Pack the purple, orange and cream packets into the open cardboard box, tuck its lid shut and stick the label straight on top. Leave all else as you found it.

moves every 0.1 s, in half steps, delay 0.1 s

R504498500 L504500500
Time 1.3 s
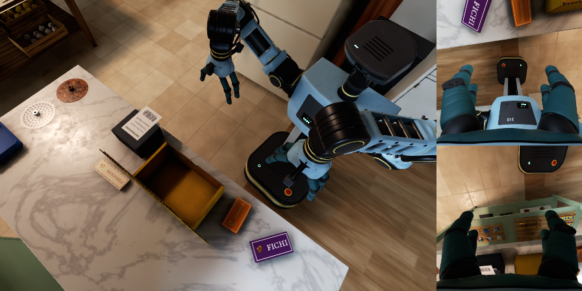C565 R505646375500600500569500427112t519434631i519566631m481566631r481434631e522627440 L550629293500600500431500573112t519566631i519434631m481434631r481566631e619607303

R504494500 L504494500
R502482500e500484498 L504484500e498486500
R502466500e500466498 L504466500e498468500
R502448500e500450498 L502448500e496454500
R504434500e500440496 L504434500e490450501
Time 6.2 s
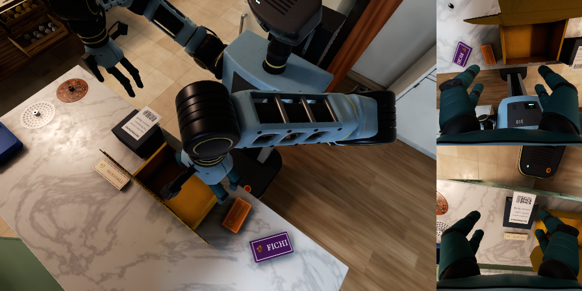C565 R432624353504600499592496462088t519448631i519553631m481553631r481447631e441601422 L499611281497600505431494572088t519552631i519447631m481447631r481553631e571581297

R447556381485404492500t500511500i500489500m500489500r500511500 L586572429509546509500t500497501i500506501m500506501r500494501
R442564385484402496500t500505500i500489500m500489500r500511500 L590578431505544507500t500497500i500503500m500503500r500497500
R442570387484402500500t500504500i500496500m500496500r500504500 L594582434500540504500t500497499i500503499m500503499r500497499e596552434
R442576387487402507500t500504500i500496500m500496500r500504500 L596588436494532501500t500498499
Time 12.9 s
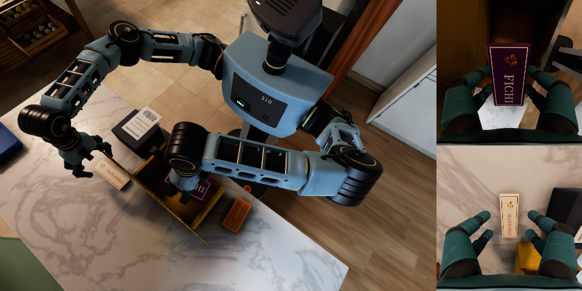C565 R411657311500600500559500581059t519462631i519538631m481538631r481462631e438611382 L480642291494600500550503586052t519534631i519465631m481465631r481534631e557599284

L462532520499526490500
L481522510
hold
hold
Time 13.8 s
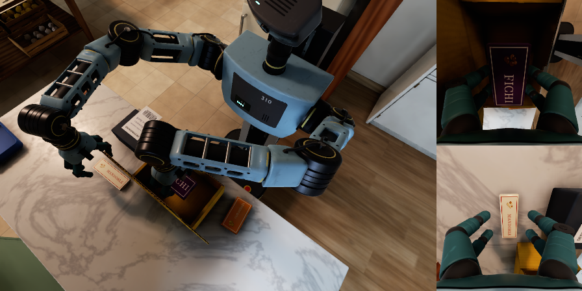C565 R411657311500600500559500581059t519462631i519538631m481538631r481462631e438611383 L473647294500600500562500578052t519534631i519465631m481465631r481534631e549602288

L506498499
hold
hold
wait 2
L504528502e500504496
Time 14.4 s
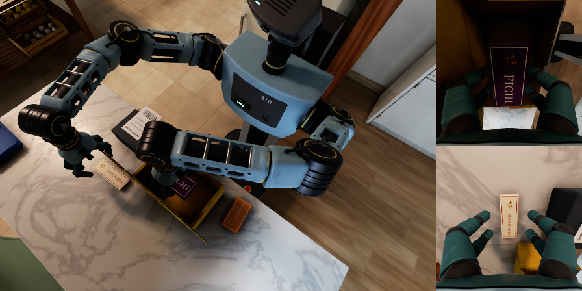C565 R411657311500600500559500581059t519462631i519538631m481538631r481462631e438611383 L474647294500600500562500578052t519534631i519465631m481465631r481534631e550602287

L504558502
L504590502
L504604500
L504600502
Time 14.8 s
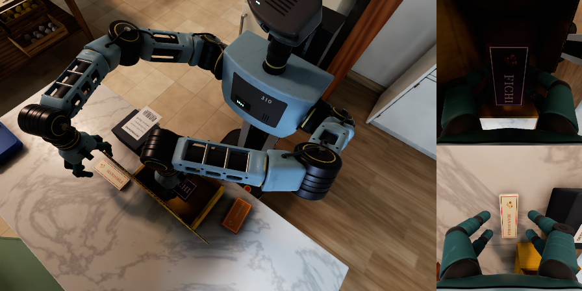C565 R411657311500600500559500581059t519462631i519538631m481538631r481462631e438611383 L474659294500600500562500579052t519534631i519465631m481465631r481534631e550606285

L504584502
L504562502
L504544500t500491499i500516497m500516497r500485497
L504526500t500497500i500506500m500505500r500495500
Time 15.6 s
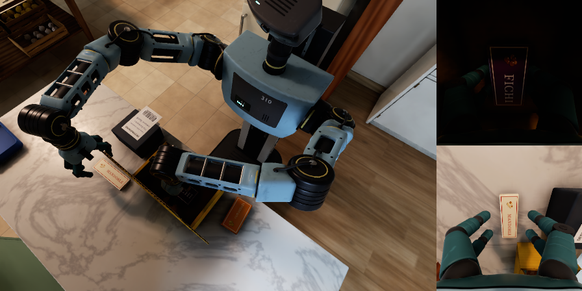C565 R411657311500600500559500581059t519462631i519538631m481538631r481462631e438611383 L474673294500600500562500578058t519536631i519463631m481463631r481536631e549611282

L504496500t500506500i500495500m500495500r500506500
L504476500t500503500
L504450500r500501500
L502418500e502468518
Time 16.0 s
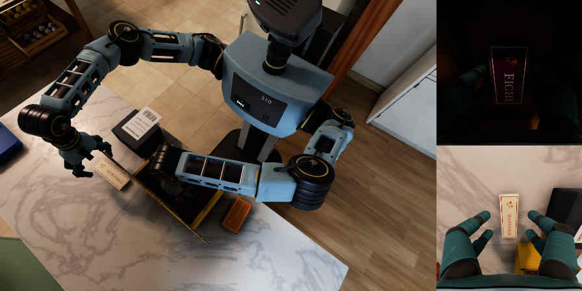C565 R411657311500600500559500581059t519462631i519538631m481538631r481462631e438611383 L474670294500600500562500578069t519543631i519457631m481457631r481542631e550610282

L502396502
L504388502
L510394505502498500500
L529408509506482505500
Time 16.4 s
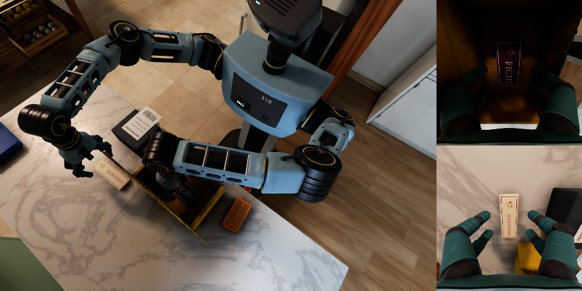C565 R411657311500600500559500581059t519462631i519538631m481538631r481462631e438611383 L474653294500600500562500579069t519543631i519457631m481457631r481543631e550604286

L551420514509464509500
L576434502513440511500
L595442482517422512500e613468464
L602454455517408508500e620476467
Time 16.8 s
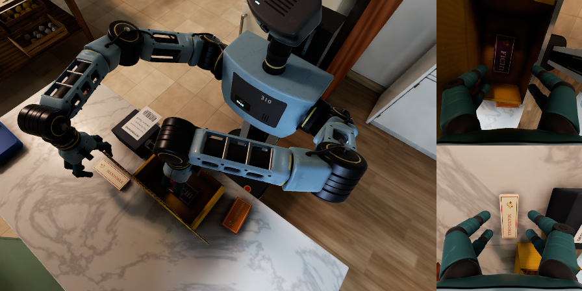C565 R411657311500600500559500581059t519462631i519538631m481538631r481462631e438611382 L482642295494600504544499590069t519543631i519457631m481457631r481543631e558599284

L604466433516402502500e615484474
L601482421511400493500
L600498416507400489500
L599520426504400482500
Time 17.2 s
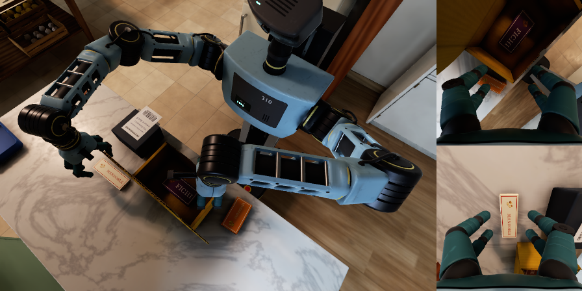C565 R411657311500600500559500581059t519462631i519538631m481538631r481462631e438611382 L500637283489599507484491598069t519543631i519457631m481457631r481543631e581596278

L597542440500402480500
L589568459496402479500e561502499
L577584474494406481500e550502499
L556586486493420487500e534502500
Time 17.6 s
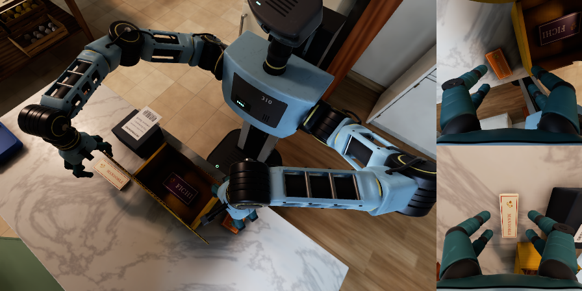C565 R411657311500600500559500581059t519462631i519538631m481538631r481462631e438611382 L513645275495600503439494579069t519543631i519457631m481457631r481543631e590597277

L537574494495440491500
L518550498496464496500
L508526501498482498500
L504508502
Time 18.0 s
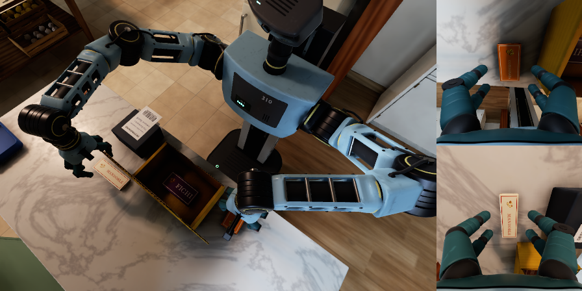C565 R411657311500600500559500581059t519462631i519538631m481538631r481462631e438611382 L519656273500600500416500554069t519543631i519457631m481457631r481543631e595597277

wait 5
L500500502
hold
hold
hold
L502520502
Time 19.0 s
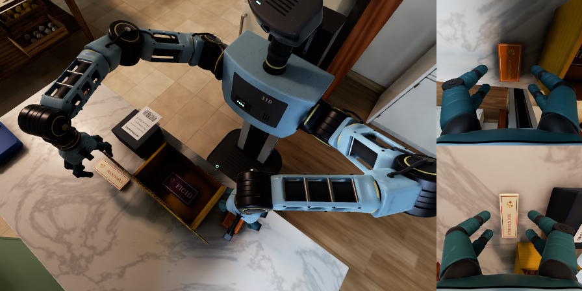C565 R411657311500600500559500581059t519462631i519538631m481538631r481462631e438611382 L519657274500600500416500554069t519543631i519457631m481457631r481543631e595597277

L502542502
L502562502
L502570502
L502562502
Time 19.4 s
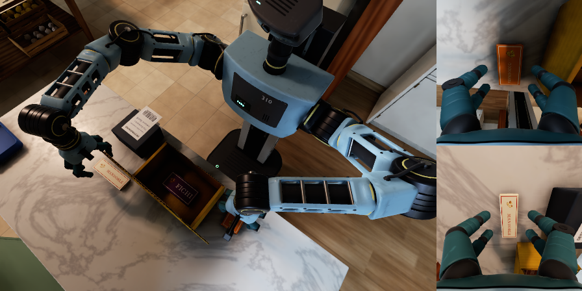C565 R411657311500600500559500581059t519462631i519538631m481538631r481462631e438611382 L519662274500600500416500554069t519543631i519457631m481457631r481543631e595599276

L502550502
L502538502e495522487
L502530502t500495500i500505500m500505500r500495500e498524486
L502520502
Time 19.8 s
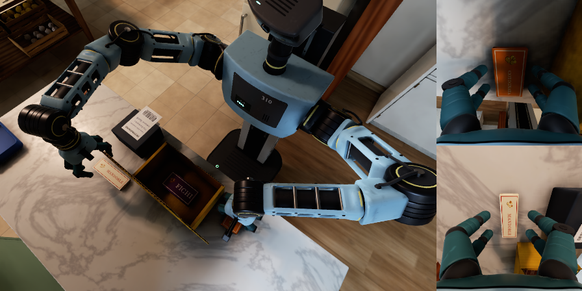C565 R411657311500600500559500581059t519462631i519538631m481538631r481462631e438611382 L519671274500600500416500554069t519543631i519457631m481457631r481543631e594602274

Lt500495500
L502504500t500495500i500505500m500505500r500495500
Lt500495500i500505500m500505500r500495500
Lt500495500i500505500m500505500r500495500
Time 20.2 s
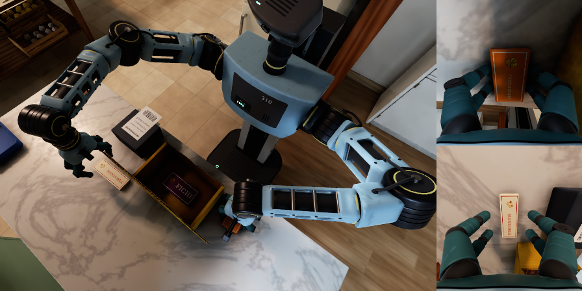C565 R411657311500600500559500581059t519462631i519538631m481538631r481462631e438611382 L519674274500600500416500554057t519536631i519463631m481463631r481537631e594604272

Lt500501500i500505500m500505500r500495500
Lt500501500i500505500m500501500r500495500
Lt500497499m500504499
Lt500490499i500512498m500512498r500488498
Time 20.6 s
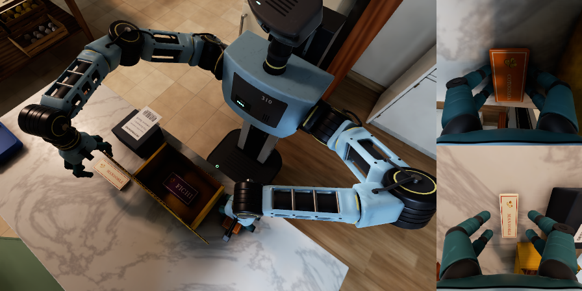C565 R411657311500600500559500581059t519462631i519538631m481538631r481462631e438611382 L519674274500600500416500554054t519535631i519465631m481465631r481534631e594604272

Lt500486498i500519496m500520496r500480496
Lt500486498i500522495m500521495r500478495
Lm500521495
R502510502 L502486502r500480495
R502532502 L502464502500498500500
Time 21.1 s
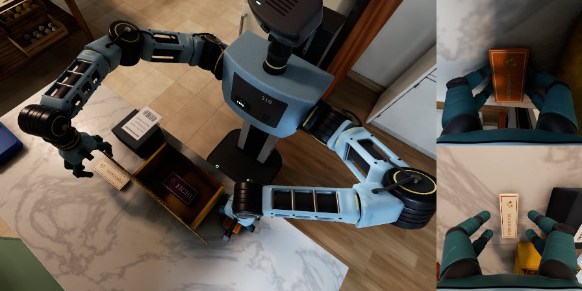C565 R411657311500600500559500581059t519462631i519538631m481538631r481462631e438611382 L519674274500600500416500554050t519532631i519466631m481467631r481532631e594604272

R502552504 L504432500500490500500
R502566504 L508404499500474500500
R502566504 L506380505500458502500
R502558502 L498364518502444502500e498450536
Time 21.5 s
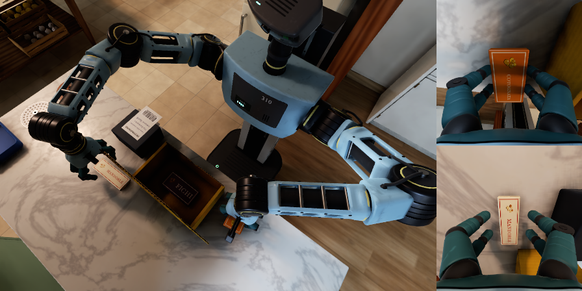C565 R411666311500600500559500581059t519462631i519538631m481538631r481462631e436614384 L519661273499600500410499544049t519532631i519466631m481467631r481532631e596601275

R502544502 L480360536502434500500e477438544
R502536502 L460362552502430500500e452432551
R502526504t500505500i500495500m500495500r500505500 L436372565502426498500e427434556
L416386573502424498500e406438564
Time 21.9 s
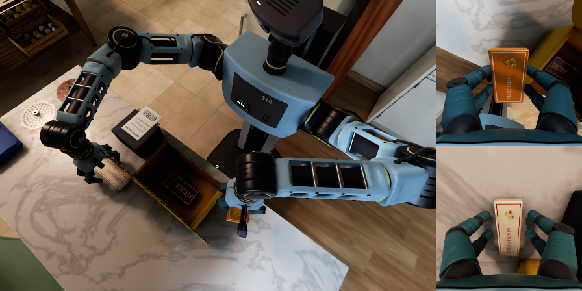C565 R411673311500600500559500580058t519463631i519537631m481537631r481463631e435617384 L514638280499600501400499507049t519532631i519466631m481467631r481532631e591590282

Rt500505500i500495500m500495500r500505500 L400410571500420498500e390448568
Rt500505500i500495500m500495500r500505500 L386442566500418500500e378464569
Rt500505500i500495500m500495500r500505500 L375482555500416500500
Rt500505500i500495500m500495500r500505500 L367524542500418500500
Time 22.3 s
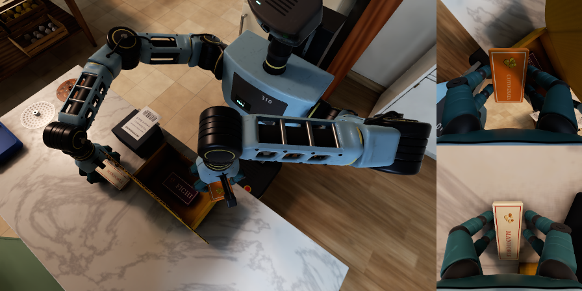C565 R411674311500600500559500581047t519469631i519532631m481532631r481468631e434617385 L499627290500600501406500467049t519532631i519466631m481467631r481532631e578584291

Rt500505500i500495500m500495500r500505500 L372560526498422500500
Rt500499500i500499500m500495500r500501500 L390590516498432500500
R502498500t500504499i500492498m500492498r500507498 L419598507498446502500
Rt500509498i500484496m500485496r500515496 L449592504500462502500
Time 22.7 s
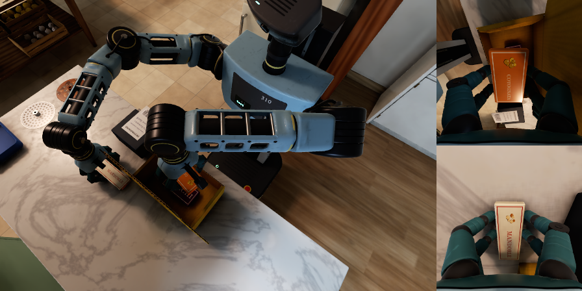C565 R411674311500600500559500581043t519471631i519530632m481529632r481470631e434617385 L479636294501600500427501431049t519532631i519466631m481467631r481532631e557587299

Rt500514497i500478494m500480494r500522494 L476568501500476502500
Rr500521494 L492540501
R504498500i500480494
Rm500480494
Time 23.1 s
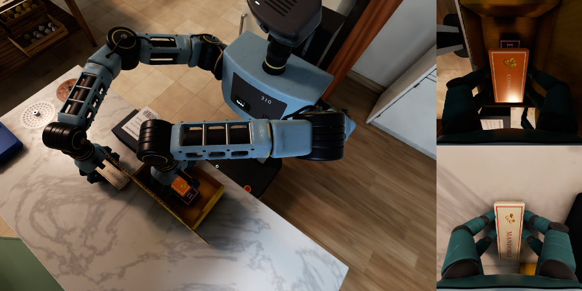C565 R411674311500600500559500581040t519472631i519528631m481528631r481472631e434617385 L474647295501600500438501422049t519532631i519466631m481467631r481532631e550591299

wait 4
R504498500
L506498499
R504496498
hold
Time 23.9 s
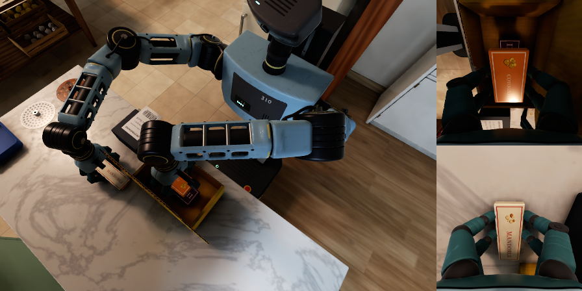C565 R411674311500600500559500581040t519473631i519528631m481528631r481472631e434617384 L474647294500600500438500422049t519532631i519466631m481467631r481532631e550591299

hold
R504498500
hold
L502502502
L502524500
L502548500e494508495
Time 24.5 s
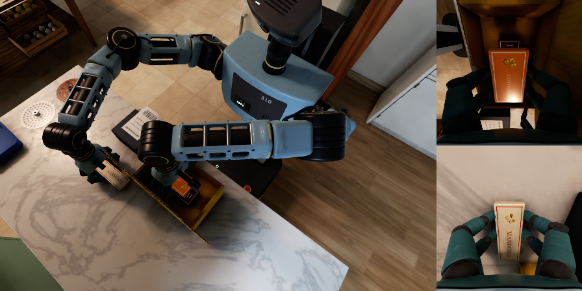C565 R411674311500600500559500581040t519473631i519528631m481528631r481472631e435617384 L474647294500600500438500422049t519532631i519466631m481467631r481532631e551591299

L504574500e493512491
L504586500
L504582500
L504566500
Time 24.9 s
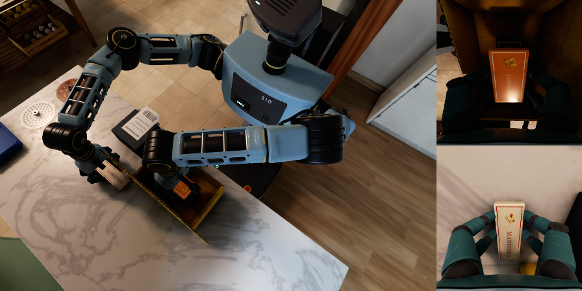C565 R411674311500600500559500581040t519473631i519528631m481528631r481472631e435617384 L474657294500600500438501422049t519532631i519466631m481467631r481532631e550592298

L504548500
L504534502t500491498i500516497m500516497r500485497
L504522502t500497499i500506499m500505499r500495499
R504494502 Lt500501500i500499500m500499500r500501500
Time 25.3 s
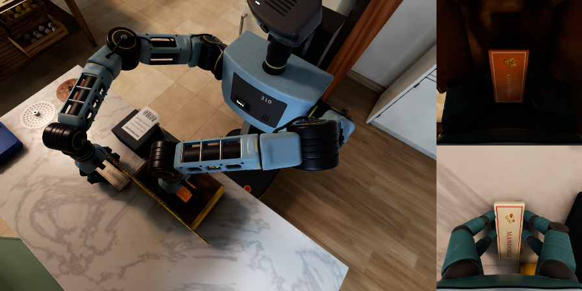C565 R411674311500600500559500581040t519473631i519528631m481528631r481472631e434617384 L474668294500600500438501422050t519532631i519466631m481467631r481533631e548595296

R502474502 L504504500t500503500i500497500m500497500r500503500
R501452506 Lt500505500i500495500m500495500r500505500
R492432517500500498500e510474503 Lt500508500i500492500m500492500r500508500
R482422536500498496500 L502494500t500506500i500495500m500495500r500506500
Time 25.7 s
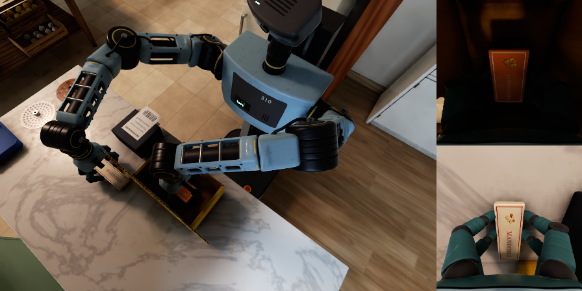C565 R411670311500600500559500580040t519473631i519528631m481528631r481472631e435615385 L474669294500600500438500422058t519537631i519462631m481463631r481537631e548595296

R475418562501498492500 L502474500
R479416580501498490500 L502448500t500493500i500506500m500507500r500493500
R507418583501498488500 L504414500t500487500i500512500m500512500r500488500
R542420575501498488500 L506390503500504502500t500488500i500512500m500512500r500488500
